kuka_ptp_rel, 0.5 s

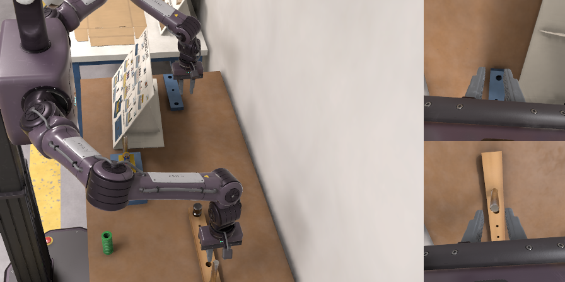R joints 114 62 -132 80 -71 14 15, 498 -468 171, 0 0 -100, -100 -2 0, 34. L joints 105 42 -125 86 -66 13 43, 536 281 152, 0 0 -100, -100 0 0, 29. Torso joints 850. Base. Camera 224 -1217 1401, 20 68 -70, 98 -20 8

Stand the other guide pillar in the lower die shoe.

R: PTP_REL {A1 -3.06, A2 0.37, A3 2.29, A4 -0.72, A5 0.53, A6 -1.12, A7 -0.49}
L: PTP_REL {A1 -0.03, A2 -0.05, A3 0.00, A4 -0.05, A5 0.01, A6 0.01, A7 0.00}
